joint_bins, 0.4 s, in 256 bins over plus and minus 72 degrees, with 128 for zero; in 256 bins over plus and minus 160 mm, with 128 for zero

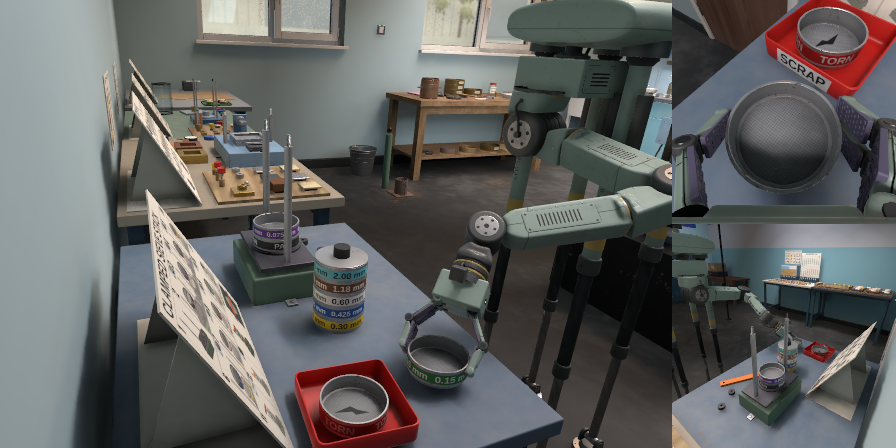R joints -97 84 107 119 -26 -59 100, 702 358 47, 62 45 -64, 58 -81 0, 100. Torso joints 618. Base. Camera 1114 874 525, -36 -86 -37, -93 37 5

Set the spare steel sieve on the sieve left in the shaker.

128 139 117 145 114 122 130 204 128 128 128 128
